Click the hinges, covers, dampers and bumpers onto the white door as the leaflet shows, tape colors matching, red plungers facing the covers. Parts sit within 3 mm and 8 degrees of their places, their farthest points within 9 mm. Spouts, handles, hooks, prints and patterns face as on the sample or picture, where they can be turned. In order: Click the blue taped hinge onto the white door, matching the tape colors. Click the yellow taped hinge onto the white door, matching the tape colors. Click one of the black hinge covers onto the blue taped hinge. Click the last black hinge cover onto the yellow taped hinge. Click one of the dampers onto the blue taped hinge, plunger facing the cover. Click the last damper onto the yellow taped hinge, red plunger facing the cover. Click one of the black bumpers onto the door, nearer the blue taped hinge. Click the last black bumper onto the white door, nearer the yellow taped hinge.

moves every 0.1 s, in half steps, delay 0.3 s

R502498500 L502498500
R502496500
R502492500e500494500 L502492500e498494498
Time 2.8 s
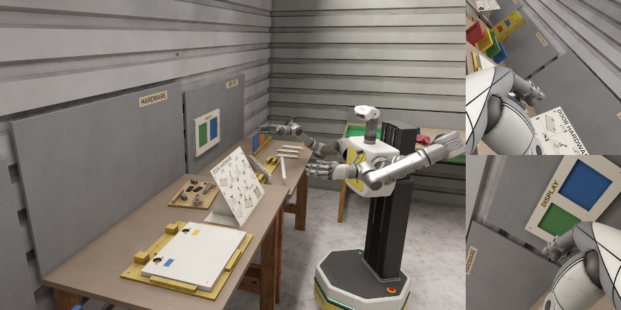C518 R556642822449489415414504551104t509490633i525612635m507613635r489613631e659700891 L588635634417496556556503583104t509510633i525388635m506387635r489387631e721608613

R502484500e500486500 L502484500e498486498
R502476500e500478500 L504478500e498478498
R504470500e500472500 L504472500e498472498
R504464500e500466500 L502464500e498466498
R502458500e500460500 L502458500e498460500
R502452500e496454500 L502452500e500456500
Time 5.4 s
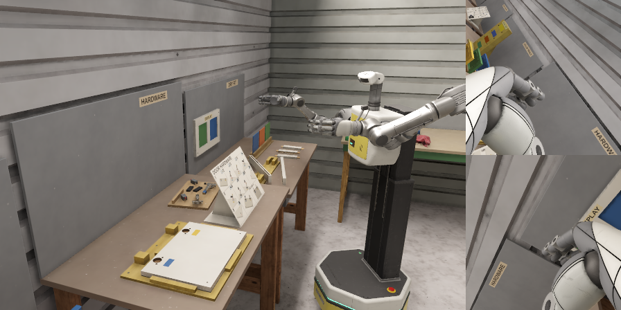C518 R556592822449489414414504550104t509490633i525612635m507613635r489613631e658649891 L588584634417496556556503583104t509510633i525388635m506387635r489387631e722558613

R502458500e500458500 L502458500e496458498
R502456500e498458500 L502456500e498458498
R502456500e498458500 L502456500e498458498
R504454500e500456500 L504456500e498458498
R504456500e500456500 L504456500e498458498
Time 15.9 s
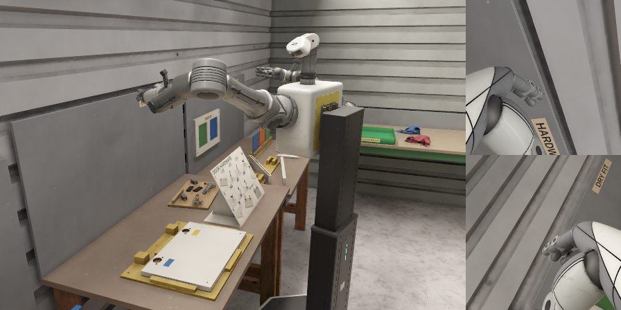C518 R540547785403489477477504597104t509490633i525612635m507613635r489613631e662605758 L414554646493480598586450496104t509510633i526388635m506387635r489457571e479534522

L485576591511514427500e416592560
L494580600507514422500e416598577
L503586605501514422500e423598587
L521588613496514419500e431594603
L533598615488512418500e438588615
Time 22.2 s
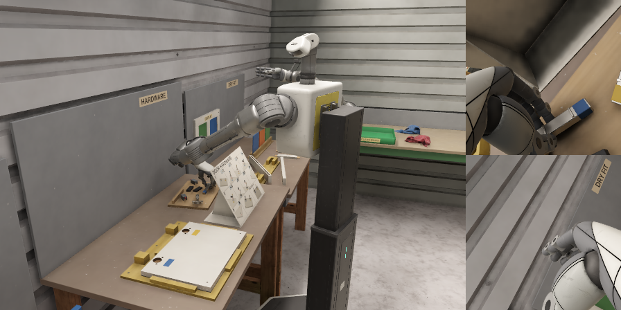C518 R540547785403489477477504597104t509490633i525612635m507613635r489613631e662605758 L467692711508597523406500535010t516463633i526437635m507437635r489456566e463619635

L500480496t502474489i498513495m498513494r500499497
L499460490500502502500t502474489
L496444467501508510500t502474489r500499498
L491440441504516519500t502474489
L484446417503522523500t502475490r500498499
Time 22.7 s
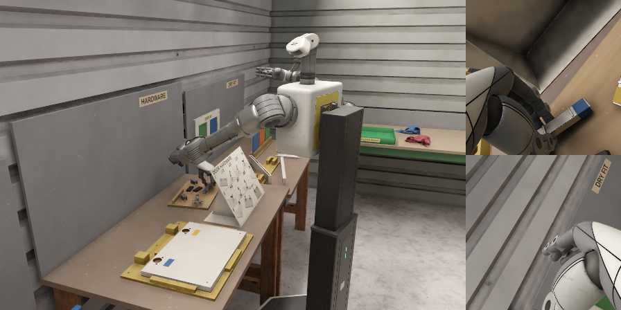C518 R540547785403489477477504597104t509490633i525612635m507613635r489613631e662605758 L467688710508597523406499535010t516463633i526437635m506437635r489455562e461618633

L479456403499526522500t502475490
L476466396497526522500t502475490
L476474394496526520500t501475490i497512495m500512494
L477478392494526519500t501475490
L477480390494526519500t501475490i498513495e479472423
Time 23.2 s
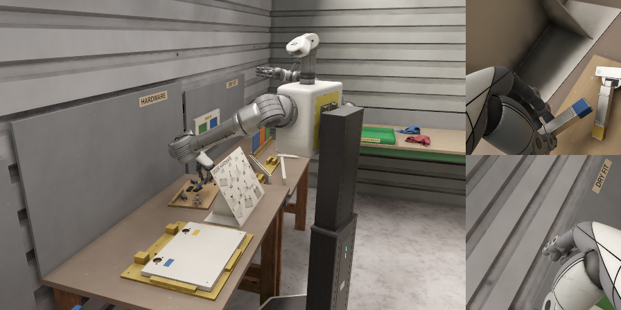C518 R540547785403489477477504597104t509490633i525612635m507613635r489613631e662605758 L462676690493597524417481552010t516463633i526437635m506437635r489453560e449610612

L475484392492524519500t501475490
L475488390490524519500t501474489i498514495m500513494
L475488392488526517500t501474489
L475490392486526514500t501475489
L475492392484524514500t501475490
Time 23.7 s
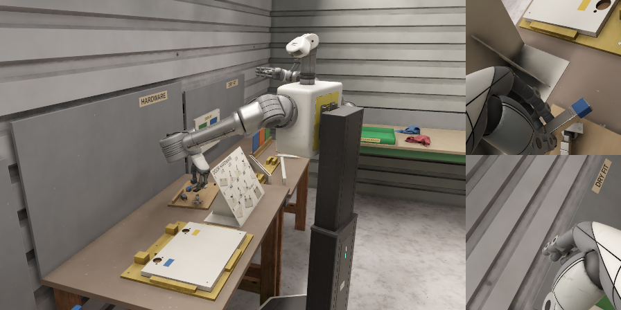C518 R540547785403489477477504597104t509490633i525612635m507613635r489613631e662605758 L455671663481596522435471570010t516463633i526436635m507437635r489453560e443602591

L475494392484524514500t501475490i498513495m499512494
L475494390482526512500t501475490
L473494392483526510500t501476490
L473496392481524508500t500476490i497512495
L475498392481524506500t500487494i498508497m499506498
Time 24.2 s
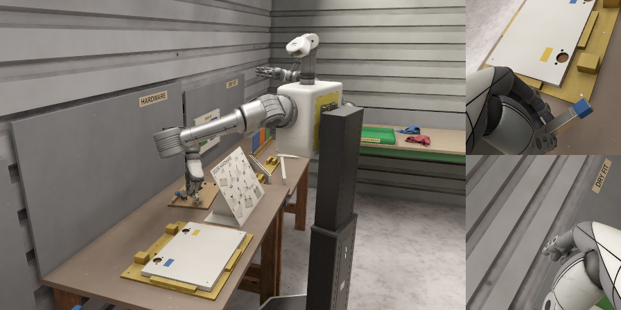C518 R540547785403489477477504597104t509490633i525612635m507613635r489613631e662605758 L448670636473595516457473586010t516463633i526437635m508437635r489453560e443592573

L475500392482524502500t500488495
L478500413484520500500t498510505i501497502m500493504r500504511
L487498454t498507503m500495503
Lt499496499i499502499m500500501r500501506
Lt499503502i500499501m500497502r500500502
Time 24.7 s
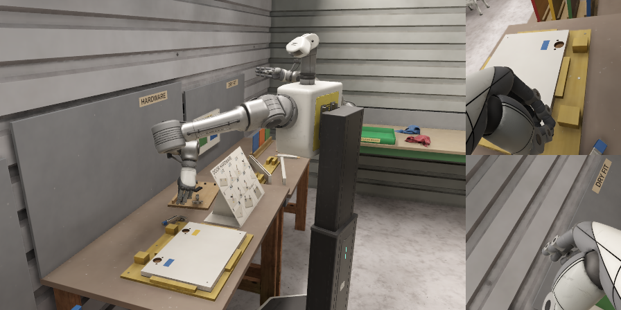C518 R540547785403489477477504597104t509490633i525612635m507613635r489613631e662605758 L441669609472596508477485596000t518453631i525442634m506445632r489455563e446582557

L502498500500500500500
Lt499507502i501497501m500495501
L498494504500496498500t499507500i500495500m500494500
L494488515501490494500t499508500i500492500m500492500
L486486533501482488500t498510500i500490500m500490500
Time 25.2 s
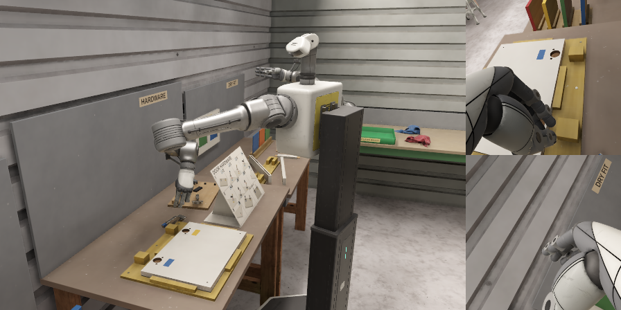C518 R540547785403489477477504597104t509490633i525612635m507613635r489613631e662605758 L441669608472596507478487597005t517460634i525439636m507439635r489457571e446581556

L478488546502476484500t498511500i500489500m500490500
L475502555502470482500t499509500i500491500m500492500
L477520554500468482500m500495500
L480536546498470482500
L484544534496472479500
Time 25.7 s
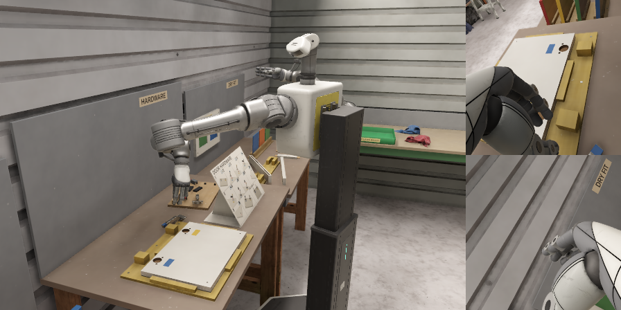C518 R540547785403489477477504597104t509490633i525612635m507613635r489613631e662605758 L437667617482598503460489591034t514474634i525424635m507424635r489457571e444584564

L489548521495474477500e498540554
L493546511493476475500e498532554
L493540507493480477500e500530550
L494532503492484479500e500526550
L498528500494490485500e499514544
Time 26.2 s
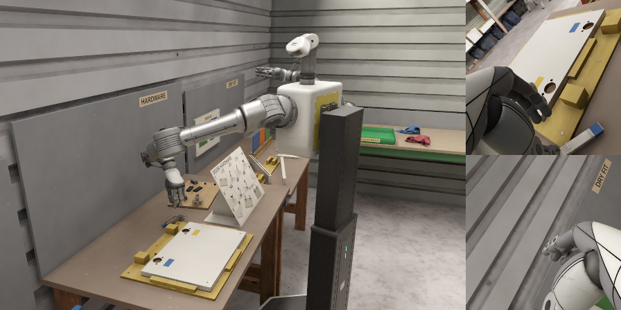C518 R540547785403489477477504597104t509490633i525612635m507613635r489613631e662605758 L434678625503600496438505578038t514477634i525422635m507422635r489457571e442595578

L500526498497496492500e500510532
L502520498
hold
hold
hold
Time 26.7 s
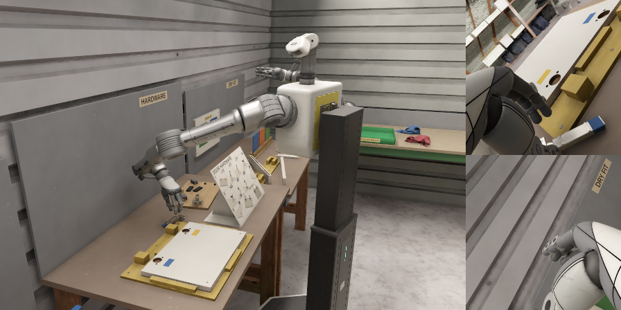C518 R540547785403489477477504597104t509490633i525612635m507613635r489613631e662605758 L433686626515598492433516572038t514477634i525422635m507422635r489457571e443599586

L498514496t501497500i500503500m500502500
L498528496500502502500t501493500i500506500m500506500
L500534496t502490500i500509500m500509500
L500532498t502490500i500510500m500510500
L502524496t502490500i500511500m500510500
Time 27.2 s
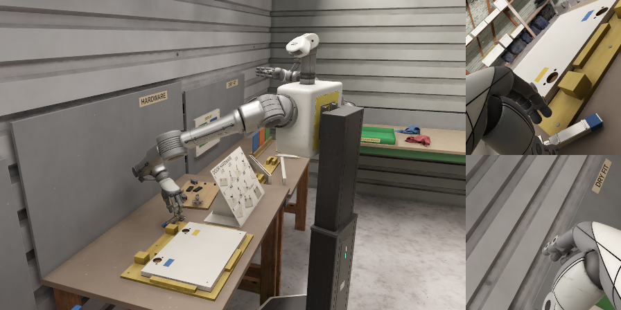C518 R540547785403489477477504597104t509490633i525612635m507613635r489613631e662605758 L433689625515599492433516573032t515473634i525425636m507425635r489457571e443600587

L502514496t501497500i500506500m500505500
L502506498t500500499i500501500m500501500
Lt501488496i499506497m500505497r500500499
L500504498t502477491i498511495m500510495r500500497
Lt503470488i497515494m499513494
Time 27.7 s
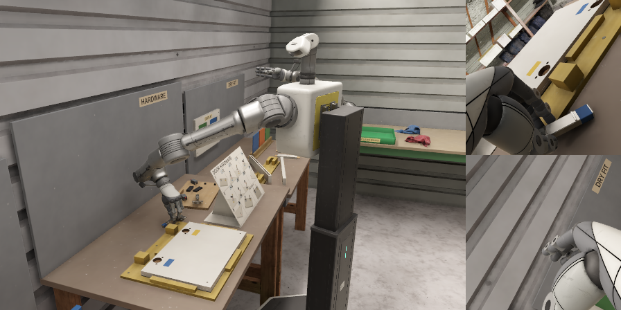C518 R540547785403489477477504597104t509490633i525612635m507613635r489613631e662605758 L433694625514599492433516573014t516465634i526435636m507435636r489457571e444603589

Lt503469487i497516494m499514493r500500497
Lt503470487r500500497
Lt503470487r500500497
Lt503471488r500500497
L500498498t503473488i497515494m499513494r500499497
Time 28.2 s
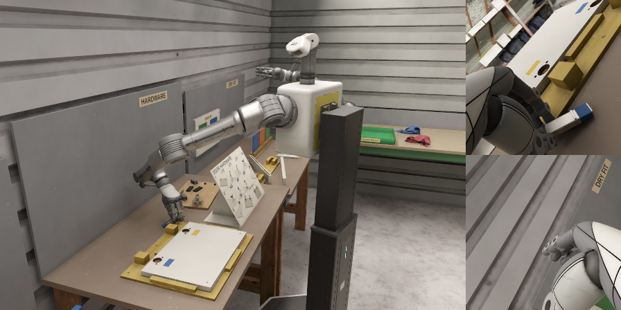C518 R540547785403489477477504597104t509490633i525612635m507613635r489613631e662605758 L433695625514599492433516573010t517462634i526436635m507436635r489457567e444604589

L500480498502500500500t502474489r500499497
L500462496502502502500t502475490i498514495m499512495
L503454490507506513500t502475490r500499498
L506454485511512524500t502476490m498512494
L505452472513516530500t502477491i497513495r499498499
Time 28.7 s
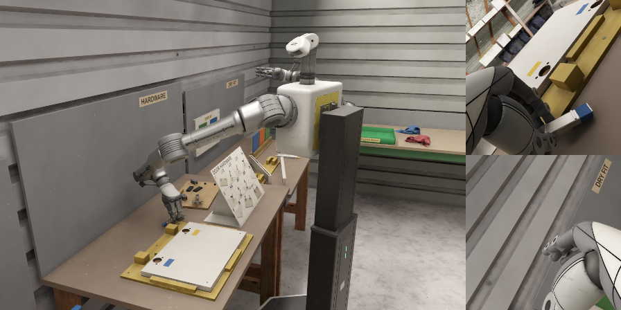C518 R540547785403489477477504597104t509490633i525612635m507613635r489613631e662605758 L433691625513599492434515573010t516462634i525436635m508436635r489456562e443601587

L503450462511520529500t502477491m499512494
L500452448507524527500t502477491
L498456435503526527500t502477491
L497460423497528526500t502477491
L496466415493530523500t502477491
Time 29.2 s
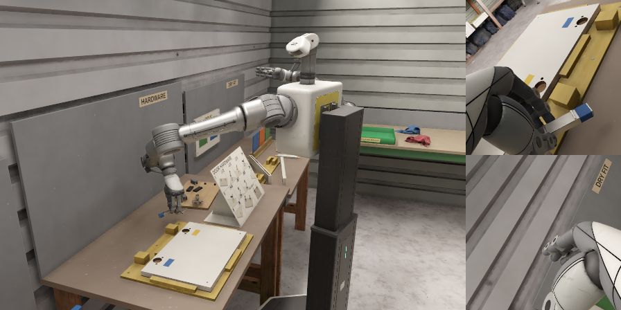C518 R540547785403489477477504597104t509490633i525612635m507613635r489613631e662605758 L433679618489599502446492584010t516462634i525436635m507436635r489454560e442586570

L495472407488530517500t502477491
L492476400484532512500t502477491
L490482396483532508500t502477491
L491486394481532504500t502477491
L489492392480532498500t502477491
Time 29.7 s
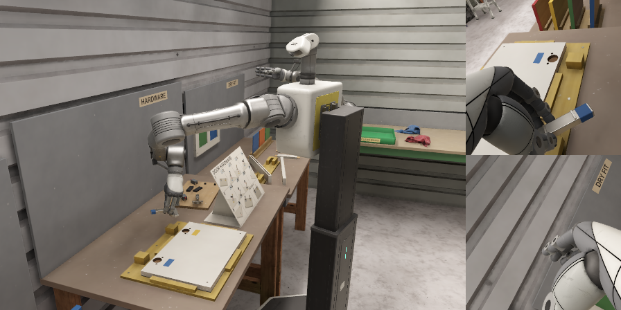C518 R540547785403489477477504597104t509490633i525612635m507613635r489613631e662605758 L430671596471596501472490596010t516462634i525436635m507436635r489453560e446573553

L489498394483534494500t502477491
L489504392485534490500t502477491
L489510392489536489500t502477491
L487518392495536487500t502477491
L490526398501534488500t502477491
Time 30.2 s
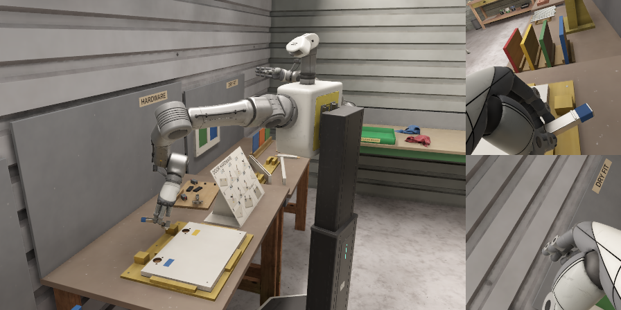C518 R540547785403489477477504597104t509490633i525612635m507613635r489613631e662605758 L427670568473596496503505600010t516462634i525436635m507436635r489453560e455563539

L492532418507530491500t502477491
L495538441511526493500t502477491
L496538467509516495500t502477491
L499532488504506498500t502477491
L502518500t502477491
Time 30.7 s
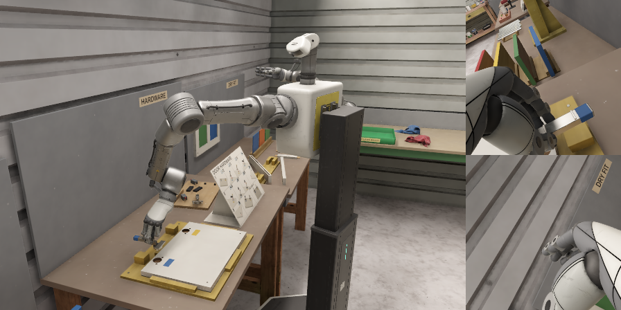C518 R540547785403489477477504597104t509490633i525612635m507613635r489613631e662605758 L424678546482598505532501595010t516462634i525436635m507436635r488453560e464557528

L502506500t502477491
Lt502477491
Lt502477491
Lt502477491
L502498500t502477491
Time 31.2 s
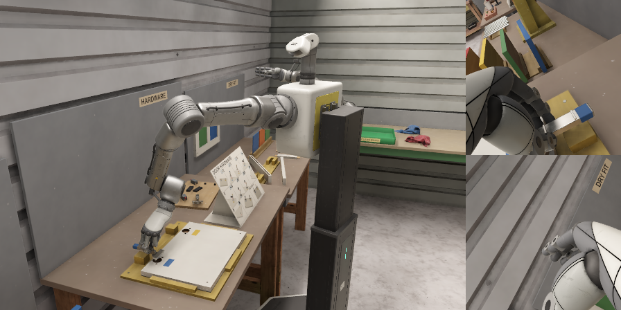C518 R540547785403489477477504597104t509490633i525612635m507613635r489613631e662605758 L424682544483598507534499594010t516462634i525436635m507436635r488453560e463559529

L502498502t502477491
L503498504t501477491
Lt501477491
Lt501477491
Lt501477491
Lt501477491
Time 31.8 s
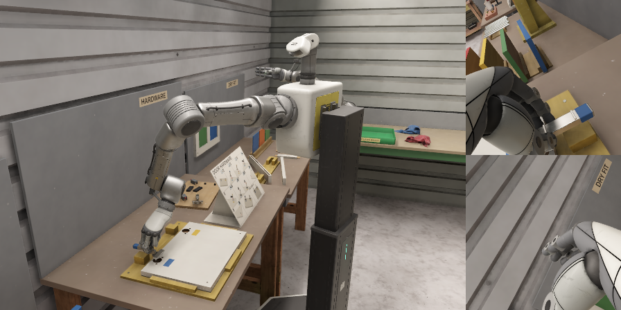C518 R540547785403489477477504597104t509490633i525612635m507613635r489613631e662605758 L424682545483598507534499594010t516462634i525436635m507436635r488453560e463559529

L502500498t501477491
L502504496500502502500t501477491
L504508497498502504500t501477491
L504510497t501477491
L502510498t501477491
L500510498t501477491
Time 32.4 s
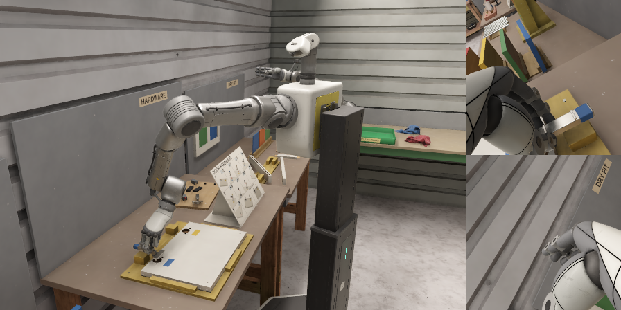C518 R540547785403489477477504597104t509490633i525612635m507613635r489613631e662605758 L424683544482598507535500594010t516462634i525436635m507436635r488453560e463560529

L502510500t501477491
L502508500t501477491
L502508500t501477491
L502506498t501477491e491504511
L502506498t501477491e491504511
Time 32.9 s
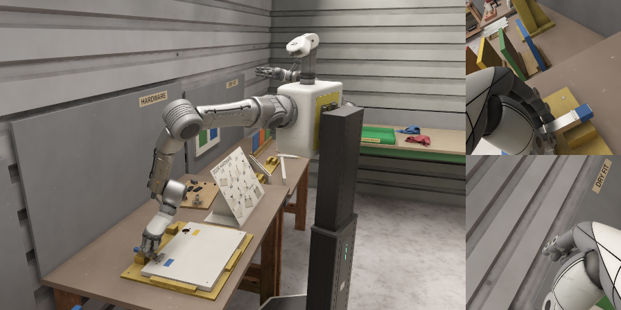C518 R540547785403489477477504597104t509490633i525612635m507613635r489613631e662605758 L424686544482598506535500594010t516462634i525436635m507436635r488453560e462562530

L502504500t501477491e495508505
L502502500t501477491
Lt501477491
Lt501477491
Lt501477491
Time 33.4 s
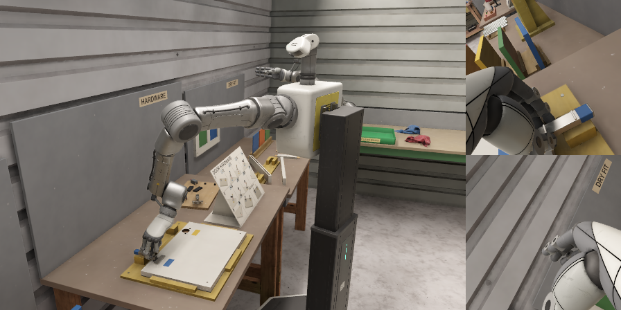C518 R540547785403489477477504597104t509490633i525612635m507613635r489613631e662605758 L424688544482598506535501594010t516462634i525436635m507436635r488453560e461563531

L502502500500500502500t501477491
L502506498t501477491
L502508498502500504500t501477491
L502512498503500504500t501476491
L502516498t501476490
L502518498502502502500t501475490i498514495
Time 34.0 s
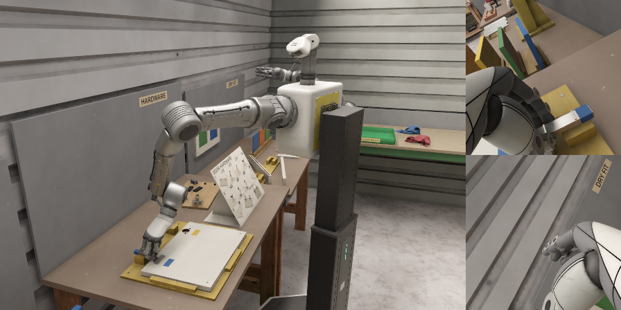C518 R540547785403489477477504597104t509490633i525612635m507613635r489613631e662605758 L424688544480598506535501594010t516462634i525436635m507436634r488453560e461564531

L502520498t501474490m499512495
L502520500500500500500t503471487i497515494m499513494
Lt503471487
Lt503471487i497516494m498514494
L500518498t503471487
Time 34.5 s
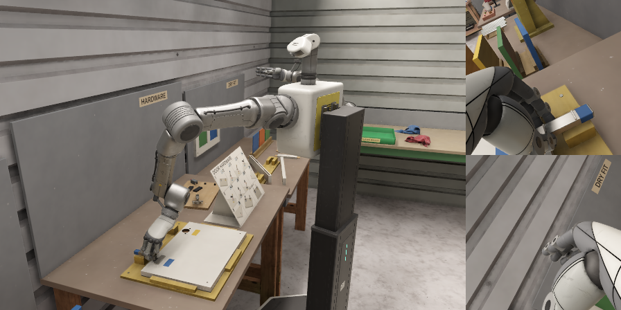C518 R541547785403489477477504597104t509490633i525612635m507613635r489613631e661605758 L425689544477597507535501594010t517462633i526436635m507436634r488453560e461565531

L500520498t503471487
L502524498t503470487
L502526498t503470487
Lt503470487
Lt503471487
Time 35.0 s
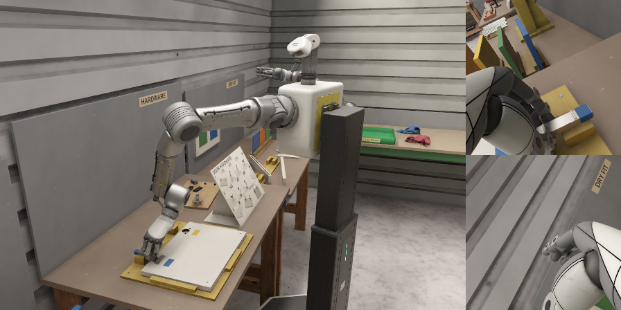C518 R541547786403489477477504597104t509490633i525612635m507613635r489613631e661605759 L425689544477597507535502594010t517462633i525436635m506436634r488453560e461565531

Lt503471487
Lt503470487
L500526498t503471487
L500530498t503471487
L500532498t503470487
Lt503470487
Lt503470487
Lt503471487
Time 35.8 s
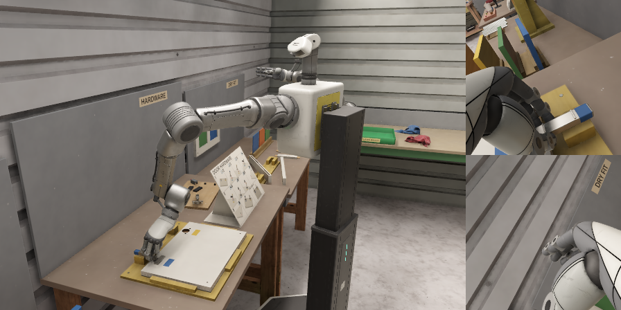C518 R541547786403488477477504597104t509490633i525612635m507613635r489613631e661605759 L425689544477597507535502594010t517462633i525436635m506436633r488453560e460565531

Lt503470487
L500526498t503470487
L500518498501500494500t503470487
L500508498499500492500t503470487
L500502498499500492500t503470487
L500498498t503470487
L502496498t503470487
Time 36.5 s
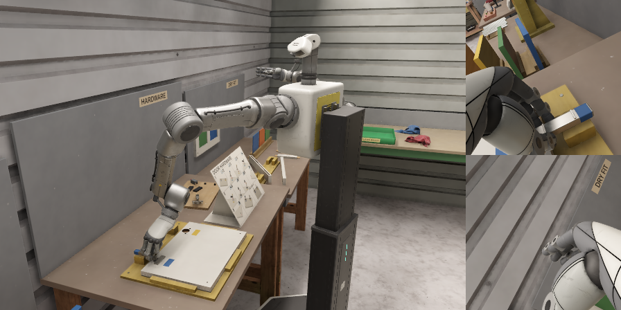C518 R540547785403489477477504597104t509490633i525612635m507613635r489613631e661605759 L425689544479598506535501594010t517462633i525436635m506436634r488453560e461565531

L502494498t503471488
Lt503471488i498515494
Lt503472488m500513494
L502496500t503473489i497514495m500512494
Lt503474489i497513495
Lt502484495i499508498m500507497
L502500500t500497499i501502499m500501499
